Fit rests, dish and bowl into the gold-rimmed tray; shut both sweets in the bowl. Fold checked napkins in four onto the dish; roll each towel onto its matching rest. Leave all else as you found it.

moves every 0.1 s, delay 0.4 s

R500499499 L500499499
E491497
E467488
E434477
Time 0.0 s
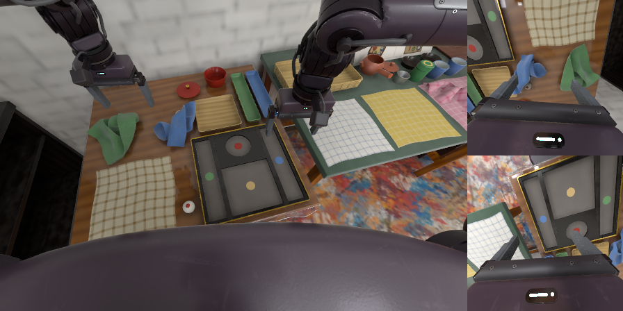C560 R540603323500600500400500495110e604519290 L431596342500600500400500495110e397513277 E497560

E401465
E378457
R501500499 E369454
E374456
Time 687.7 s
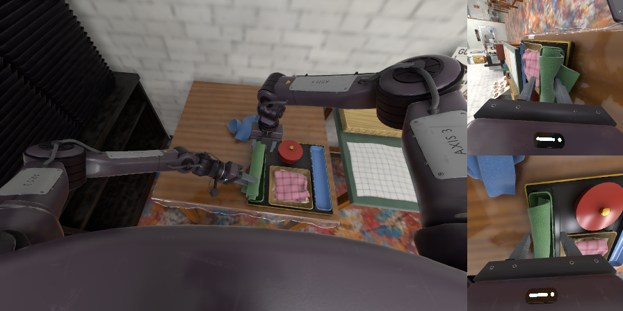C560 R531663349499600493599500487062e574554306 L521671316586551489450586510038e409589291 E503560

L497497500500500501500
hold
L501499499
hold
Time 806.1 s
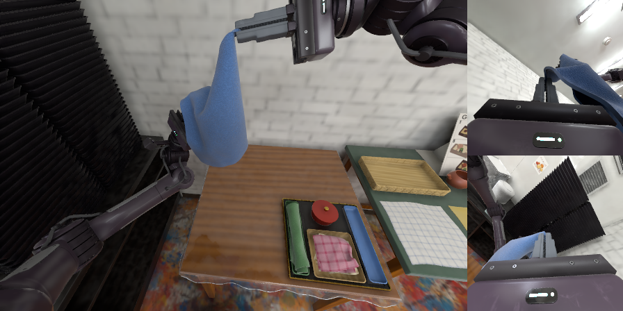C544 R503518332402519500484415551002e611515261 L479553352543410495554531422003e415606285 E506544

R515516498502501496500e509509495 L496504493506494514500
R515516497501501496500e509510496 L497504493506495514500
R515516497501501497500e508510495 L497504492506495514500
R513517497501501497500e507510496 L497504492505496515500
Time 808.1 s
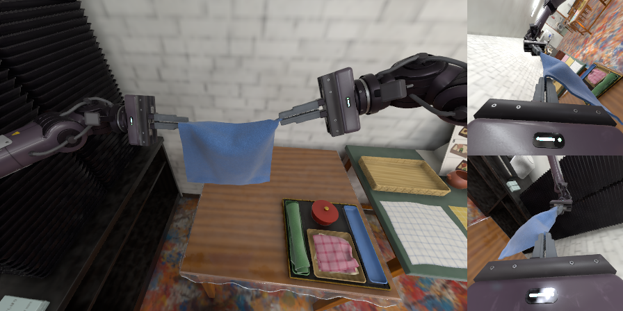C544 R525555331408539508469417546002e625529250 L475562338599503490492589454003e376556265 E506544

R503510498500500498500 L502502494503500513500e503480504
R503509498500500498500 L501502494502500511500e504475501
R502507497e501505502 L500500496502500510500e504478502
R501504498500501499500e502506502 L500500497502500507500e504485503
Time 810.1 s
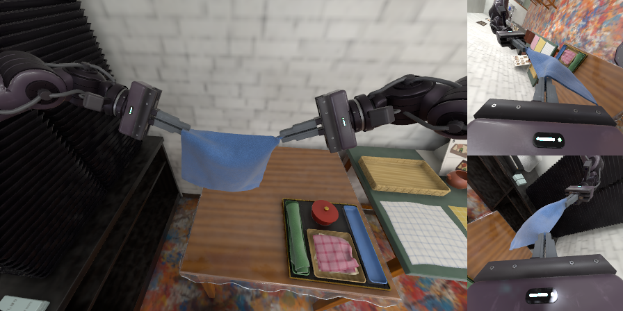C544 R527565330411544509465419546002e626531249 L476565335590543491457582462003e378542266 E506544

hold
hold
hold
hold
hold
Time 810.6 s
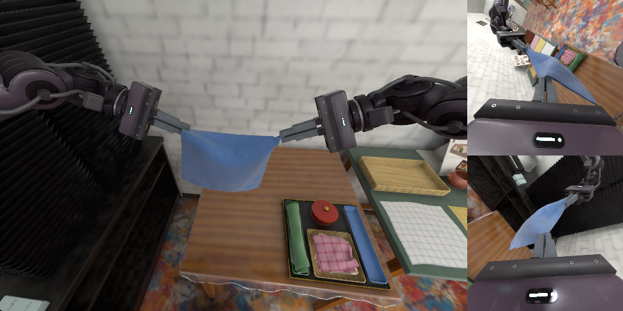C544 R527566330411544509465419546002e626531249 L476565335590543491457582462003e378542266 E506544

hold
hold
R501500498497501501500 L500500498496498501500
R501500499492503501500 L499500499492496501500
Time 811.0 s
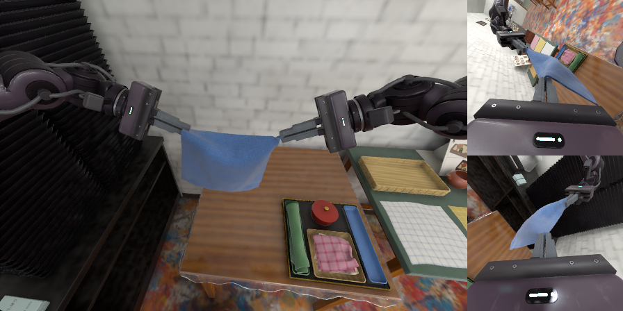C544 R527566330411544509465419546002e626531249 L476565335590543491457582462003e378542266 E506544

R501501499488506502500 L499501499488495502500
R501502499486507503500 L499502499485493502500
R502502499484508503500 L499502499484492502500
R502501499484508503500 L498501500484492502500
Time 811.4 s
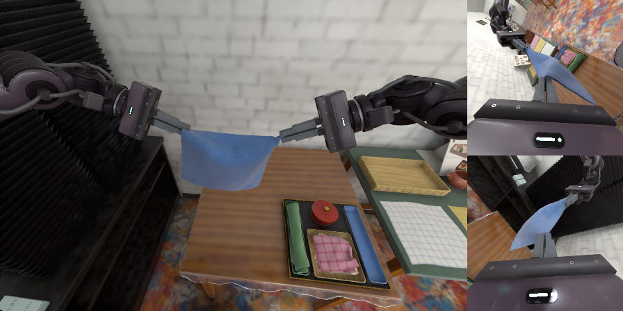C544 R527566330410544509466419548002e626531249 L476565335590544491457581460003e378542266 E506544

R502501499484508503500 L498501500484492502500
R501502499484507503500 L499502499484492501500
R501503500484507503500 L499503499484492501500
R501503500484507503500 L499503500484492502500
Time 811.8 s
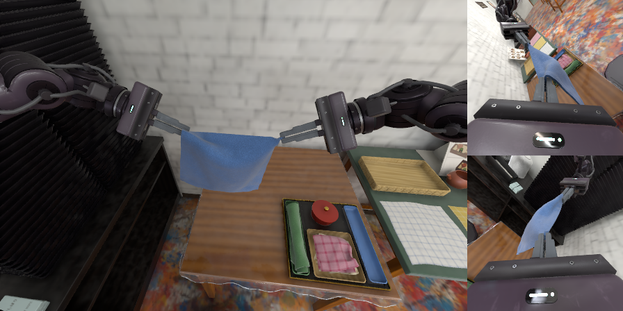C544 R528567330410542509474431567002e627534249 L476566335589544491460569440003e378542267 E506544

R501503500484508502500 L499503500484492502500
R501504499483508502500 L500503500484492502500
R500503499484507503500 L499504500484492502500
R500504500484507503500 L499504500484492502500
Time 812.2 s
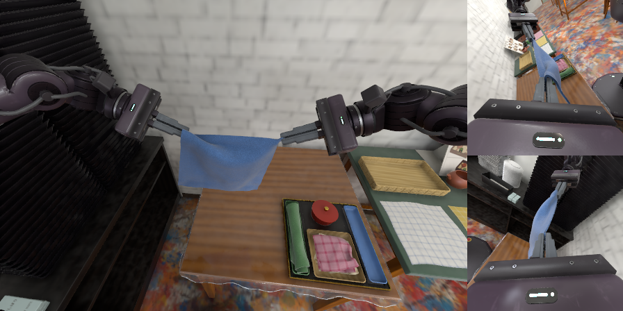C544 R528568330409540509486449584002e627536250 L475568335590544491467550420003e378543267 E506544

R501504500484507502500 L500504500484492502500
R501504500484507502500 L500503500484492502500
R500504500484507502500e499500503 L500503500485492502500
R500504500483507503500e499500503 L499504500485492502500e501498502
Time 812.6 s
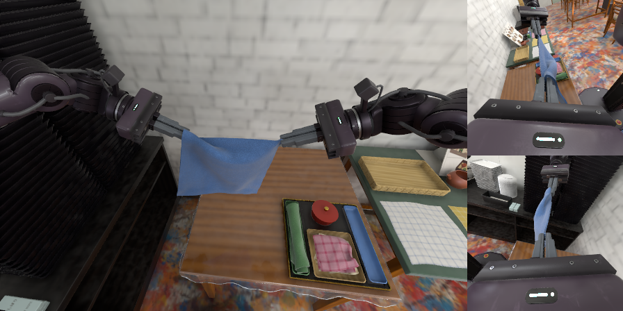C544 R528570331408539509499474597002e628538250 L475570336589544491478525406003e378544268 E506544

R500503500483507503500 L499504500484492502500
R501503499484507502500 L500503500484492502500
R501504500484507502500 L500504500484492502500
R500504500484507503500 L500504499484492502500
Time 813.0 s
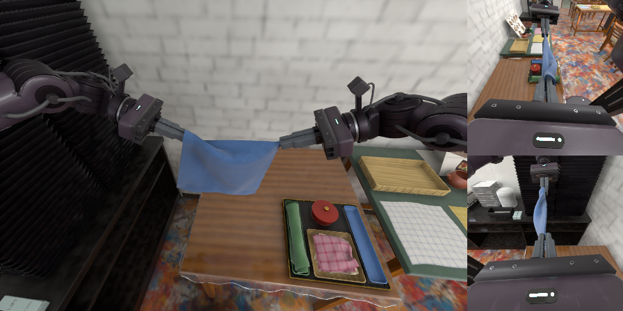C544 R528572331408539509508496600002e628539251 L475571336589544491488504401003e378545268 E506544

R500503500484507503500 L500504499484492502500
R500503499483507502500 L499504500484492502500
R500504499483506502500 L499503500484492502500
R500504500484506503500 L500503500484492502500
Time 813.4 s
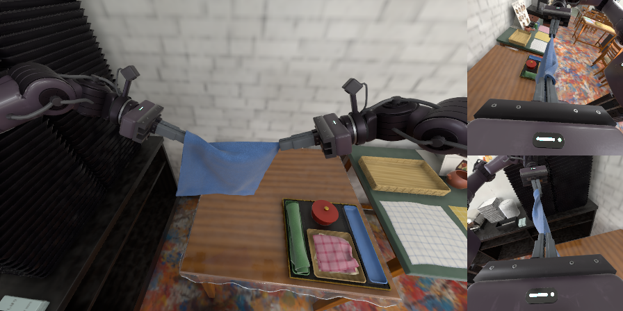C544 R528573332408538510519522596002e628540251 L474573337589545491500479402003e378545268 E506544

R501504500484507503500 L500504500484492502500
R501504500483507502500 L499504500484492502500
R500504499483506502500 L499504499485491502500
R500504500484506502500 L499504499485491502500
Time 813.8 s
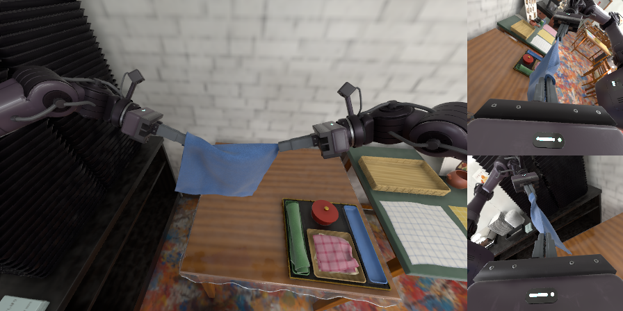C544 R528575332408537509527546585002e628542252 L474575338589545490513456411003e378546269 E506544

R501503500484507503500 L499503500484492502500
R501504500483507503500 L500503500484492502500
R501504500483506502500e499500504 L500504500484492502500
R501503500484506502500e498499504 L500504500485492502500
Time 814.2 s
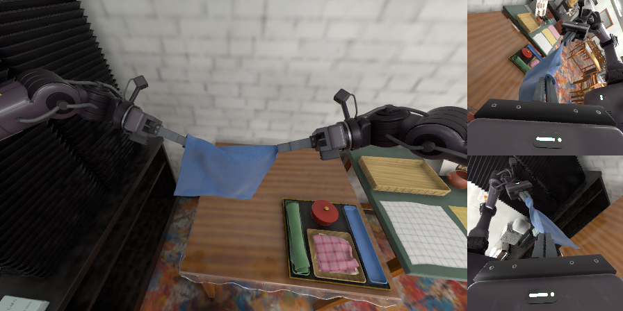C544 R528577333407536509532566567002e628544252 L474577338589545491525437427003e378547269 E506544

R500502500488505502500 L499503500488494501500
R500502499491504501500 L499501499492496501500
L500500499496498501500
R501500498
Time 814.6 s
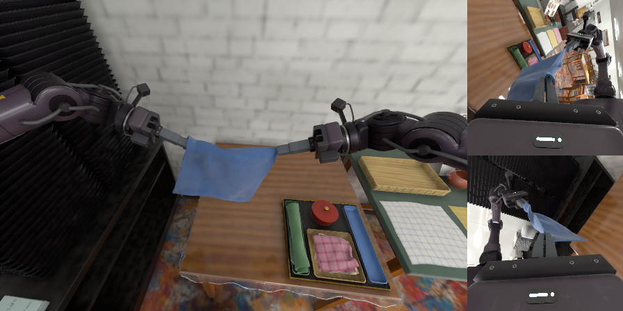C544 R528580333407535509535582545002e628546253 L474579338589545491534422448003e378548270 E506544

hold
hold
R500499499
hold
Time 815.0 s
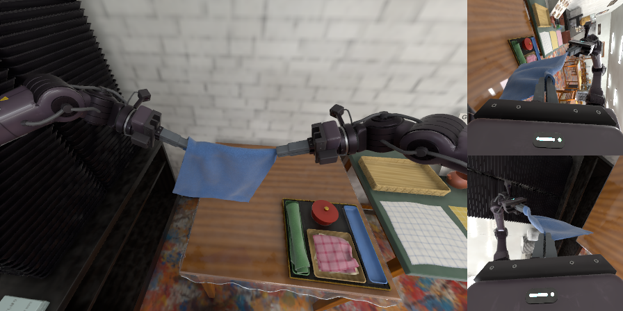C544 R528580333407535510536588531002e628546253 L474580339589545491539416461003e379548270 E506544

hold
hold
hold
hold
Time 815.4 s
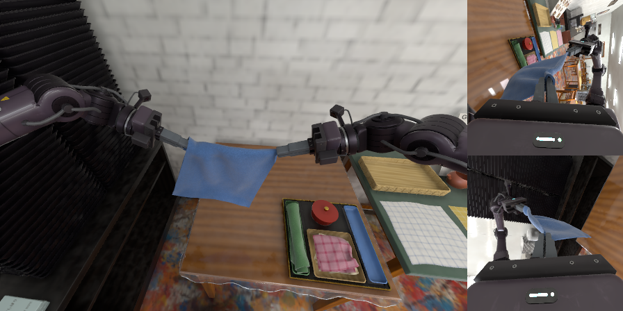C544 R528581333407535510536588531002e628546253 L474580339589545491539417461003e379548270 E506544

hold
hold
hold
hold
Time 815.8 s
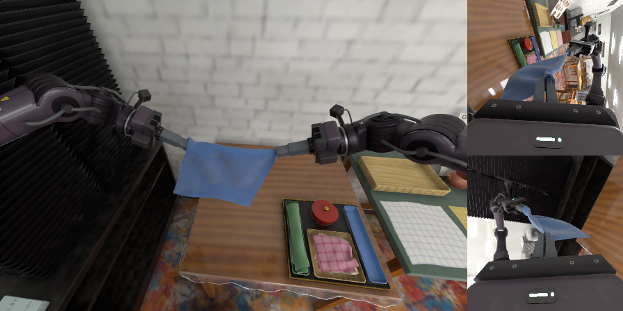C544 R528581333407535510536588531002e628546253 L474580339589545491539417461003e379548270 E506544

hold
hold
hold
hold
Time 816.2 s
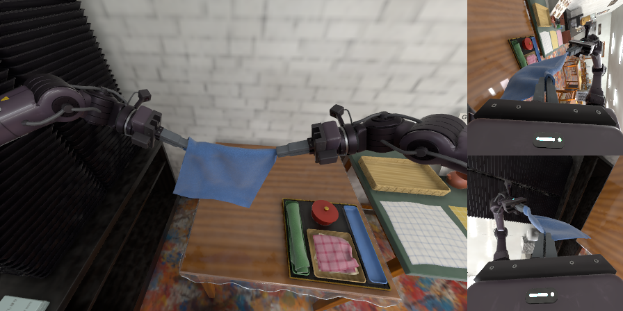C544 R528580333407535510536588531002e628546253 L474580339589545491539417461003e379548270 E506544

hold
hold
R500501499496501502500
R501502499491503503500 L500500499499499500500
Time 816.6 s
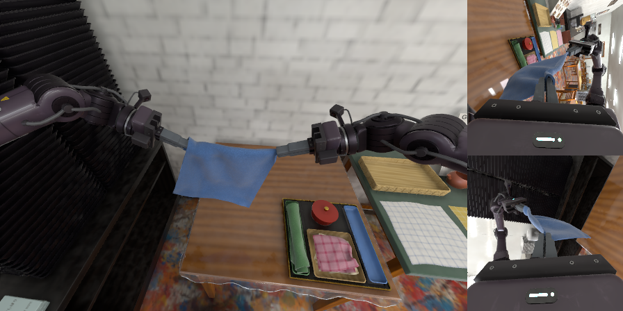C544 R528580333407535510536588531002e628546253 L474580339589545491539417461003e379548270 E506544

R501503499488504503500 L499500499
R501503499486505504500 L499500499500500501500
R500504499484506504500 L499500499500500501500
R501505500483506504500 L500500499499500501500
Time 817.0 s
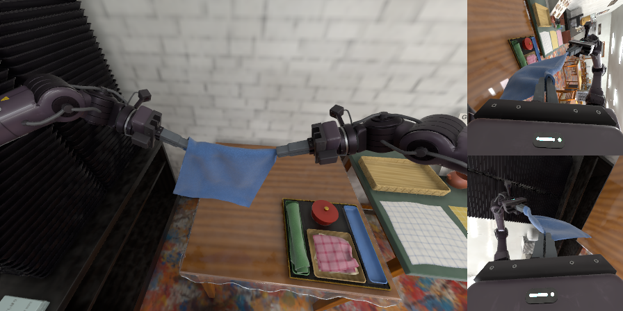C544 R528581333406534509535589529002e628547253 L474580339589545491539417461003e379548270 E506544

R501504500484505505500 L500500499
R501504499484505505500 L499500499
R501504499484505504500 L499501499499499501500
R500504499484505504500 L498501500
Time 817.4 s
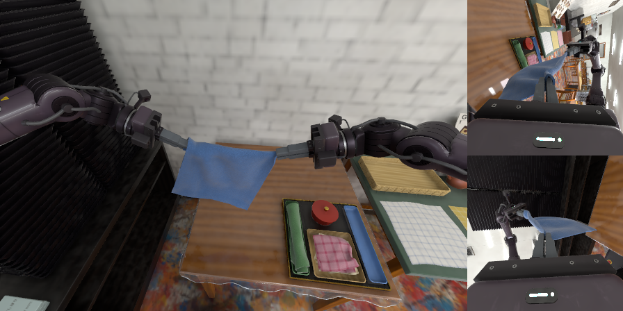C544 R528583334405531510531595507002e628549253 L473581339588546491540417462003e379548270 E506544

R500504499484505504500 L498502500499499502500
R501504500483505504500 L499503500498499502500
R502504500483504503500 L499502500498499501500
R501503500483504502500e499500504 L499502500497498501500
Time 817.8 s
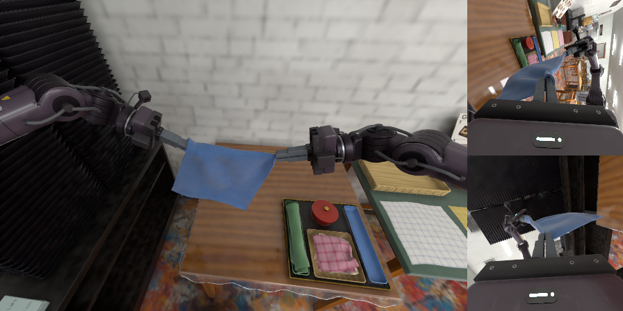C544 R528585334404527510525595481002e629552253 L473581339588547491541416463003e379548271 E506544

R500502500483504502500 L499502500497498501500
R500503499484504502500 L499501499497499501500
R501503499483504502500 L499501499497499501500
R501503499483504503500 L499501500498498501500
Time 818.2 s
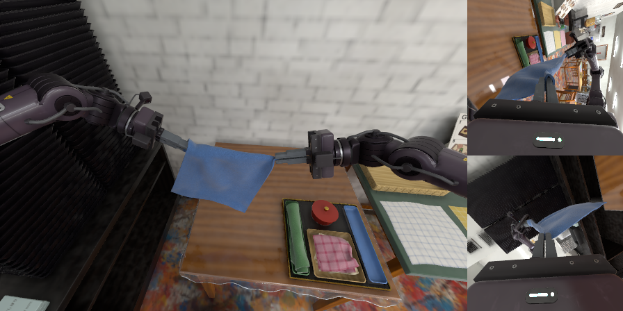C544 R528587334403524510517588455002e629554254 L473582340587548491543416465003e379548271 E506544

R501503499483504503500 L500502500498498501500
R501503499483504502500 L500502500497498501500
R501503500483504502500 L499501500497498501500
R501503500483504502500 L499501500498499501500
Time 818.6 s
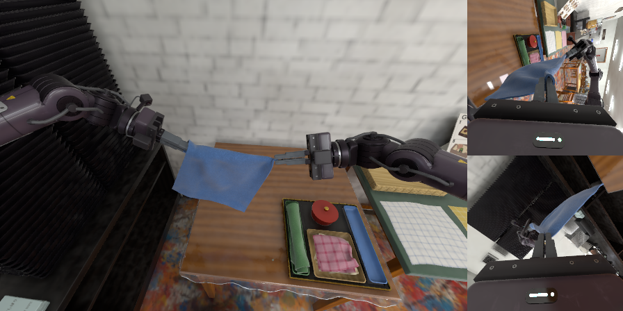C544 R528588335403523510511574433002e628555254 L473584340587549491544415470003e379548272 E506544

R501502500483504502500 L499501500498499501500
R501503499483504502500 L499502499497498501500
R500503499484504502500 L499502499497498501500
R501503499484504502500e499500502 L499501499497498501500
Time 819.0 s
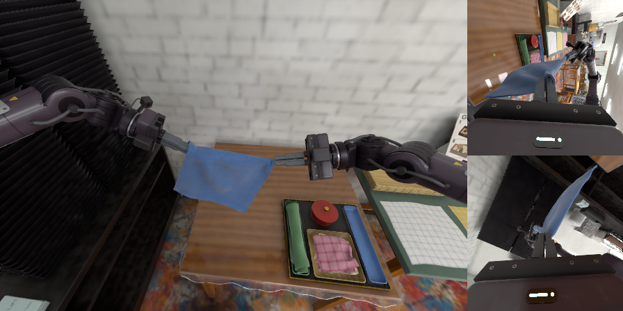C544 R528590335403522510504554416002e628557254 L473585340586550491546415475003e380548272 E506544

R501503500483504502500 L500501500497499501500e501496504
R501502500483504502500 L500502500498499501500e501494503
R501503499483503502500 L499501500498498501500e501497502
R501503499483503503500 L499501499497498501500
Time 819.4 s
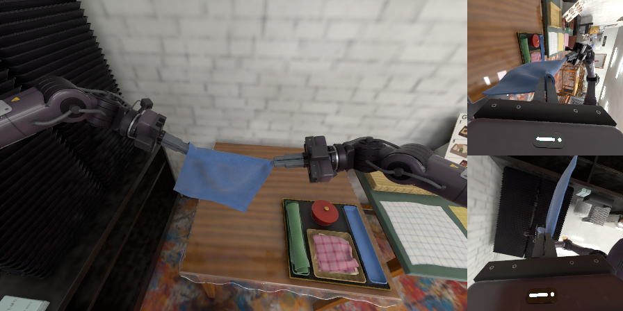C544 R528591335403521510497531405002e628559255 L472586341586550491548415479003e380548273 E506544

R501503499483504502500 L499502499497498501500
R501503500483504502500 L499502500497498501500
R501502500483504502500 L499501500
R501503500483503502500 L500501500498499501500
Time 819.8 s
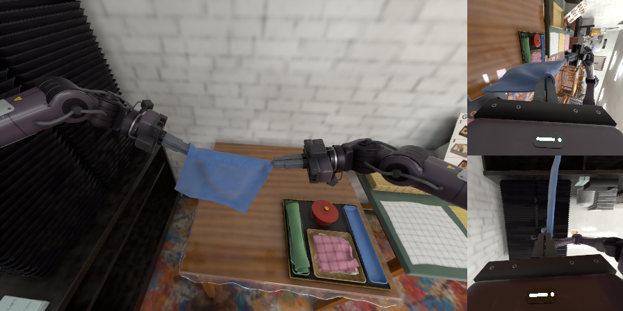C544 R528593336403521510491505401002e628559255 L472587341586551491549414484003e380547273 E506544

R501503500483503502500 L500502499497498501500
R501503499483504503500 L499502500497498501500
R500503499483504503500 L499501500497498501500
R500503499483503502500 L499501499497498501500
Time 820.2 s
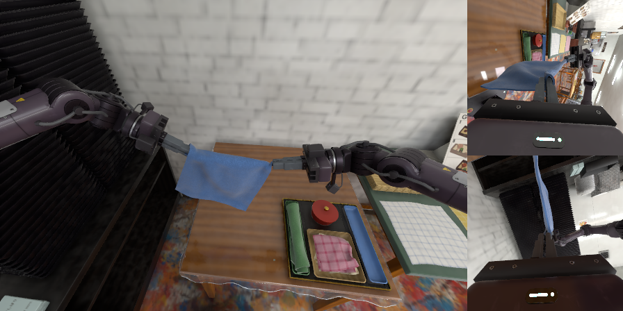C544 R528594336403520510486478403002e628561255 L472588342585551491550414488003e380547273 E506544

R501503499483503502500 L499502499498498501500
R501503500483503502500 L499502500498498501500
R501503500483503502500 L500501500497499500500
R501503500483503502500 L500501500497499500500
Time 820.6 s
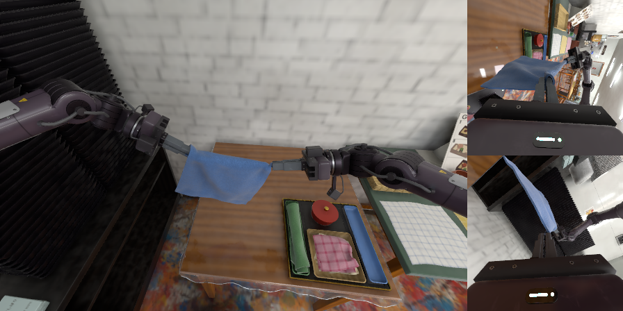C544 R528596336402519510482453413002e627563255 L472589342585552491552415493003e381547274 E506544

R501503500483503502500e498502503 L500502500497498501500
R501502499484503502500 L499501499498498501500
R501502499487503502500 L499501499498499501500
R501502499491502502500
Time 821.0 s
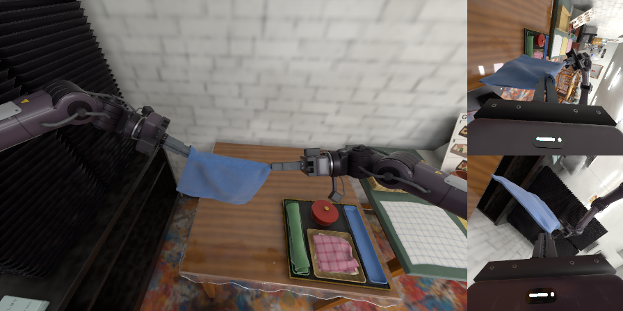C544 R528598337402518510480432429002e627565256 L472590342585552491552415498003e381547274 E506544

R501500499496501501500
R501499499
L499499499500499500500
hold
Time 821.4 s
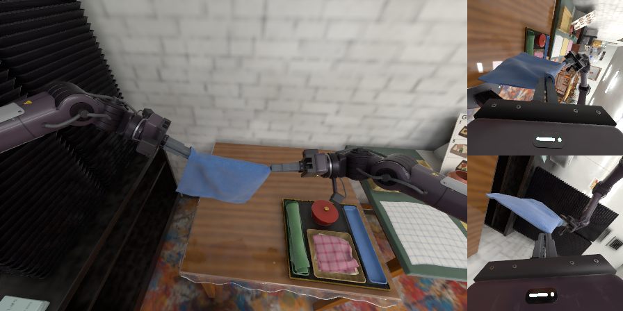C544 R528599337402518510480417448002e627567256 L472591342584553491553415502003e381547275 E506544

hold
hold
L500499499
hold
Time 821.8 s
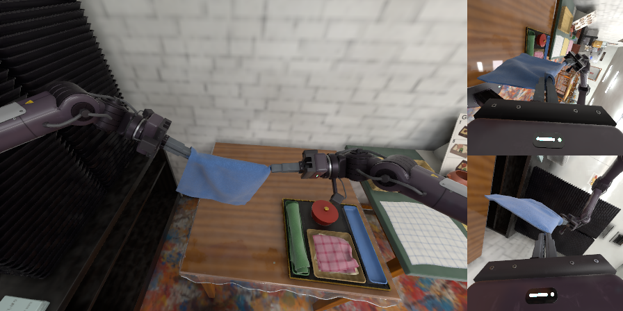C544 R528600337402517510480415452002e627567256 L472592343584553491553415503003e381547275 E506544

hold
R501503500496501499500 L500503500
R501507502492501499500 L499508501
R501512504489502499500 L499513503
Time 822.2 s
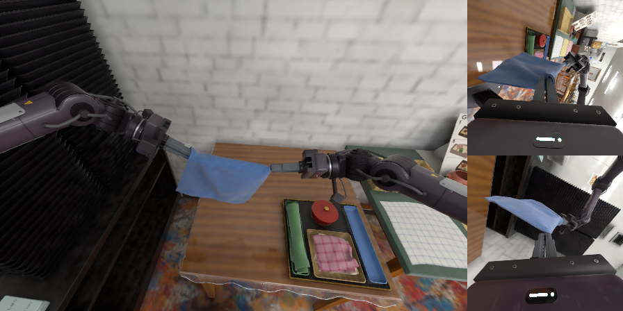C544 R528600337402517510480415452002e627567256 L472591343585553492553415503003e381548275 E506544

R500515505487503499500 L499516505
R501515506486503499500 L499517506
R501514505485503499500 L500516505
R501515505485503499500 L500516505
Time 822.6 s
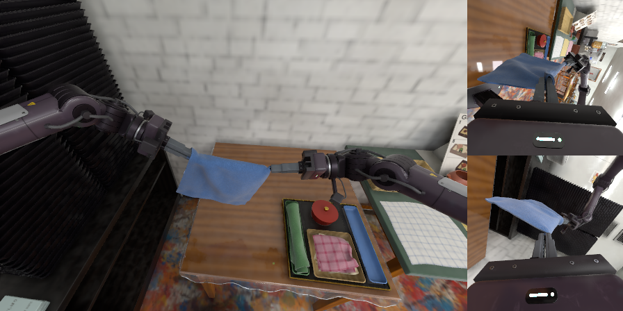C544 R528601338402518510479412457002e626567257 L472593343585553492553415503003e381548275 E506544

R501515505485504499500e495501510 L499517505
R501515505485504499500e495501509 L499518505
R501515505486504498500 L500518505
R500515505486504498500 L500519505
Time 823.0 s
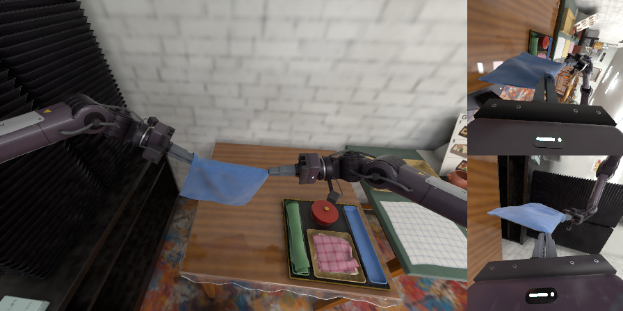C544 R528608341403522510477405478002e624570260 L472601346584553491553415503003e383549278 E506544

R501515505486504498500 L499520505
R501517504485504498500 L499520505500500501500
R501518504485505498500 L499520504
R500518503486505498500 L500522504
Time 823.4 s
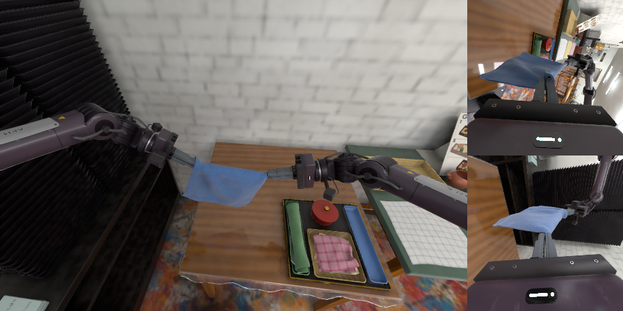C544 R528614343404526510474403501002e622570263 L472608349585553491553415503003e384551281 E506544

R500518503486505498500 L500523504499499501500
R501518504486505497500 L499523504
R501518503486505497500 L499523504
R500518502486505497500 L499522502
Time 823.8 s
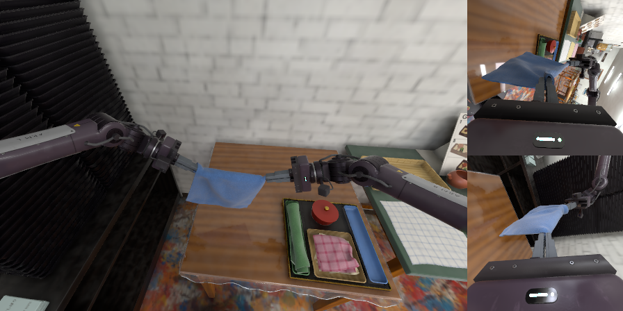C544 R528622346405531510472407524002e620573267 L472617351584553491554416503003e387553284 E506544

R500518501486506497500e490510507 L499521501500499501500e507505508
R500519498487506497500e491514504 L499522498
R500521494487506497500e492515502 L498523495
R499522490486506497500e493517499 L498524489
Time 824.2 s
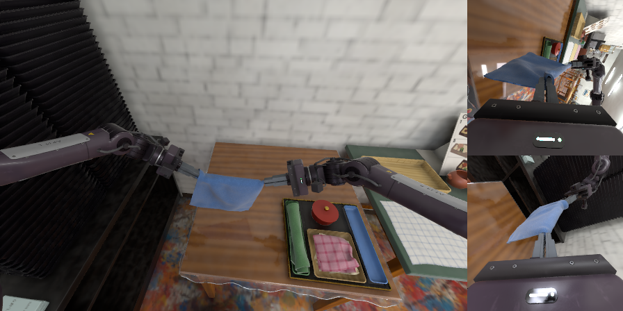C544 R528630348407536510472416546002e617575270 L472628353584554491554416504003e390557288 E506544

R498523486486506497500e495516496 L498524486499499500500
R498524484487507497500e496517495 L497525484
R498523484487507497500e495517493 L498525484
R498524483487507497500e494519492 L498525482499500501500
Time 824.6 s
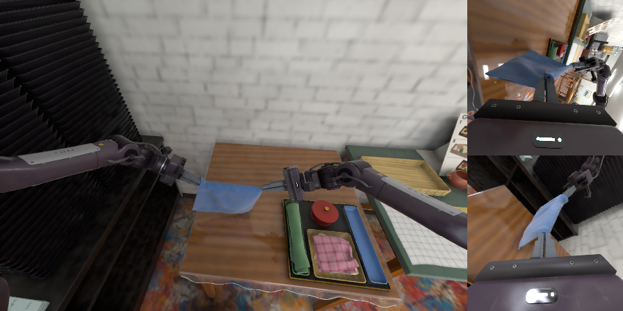C544 R528640347410542509473428564002e614581270 L471639353584554491555416504003e392561290 E506544

R498525481487507497500e492525488 L497525481
R497525478487507498500e489532482 L497525478499499500500
R497524476488507498500e486534479 L497524477
R497524475488508498500e482535476 L496525475
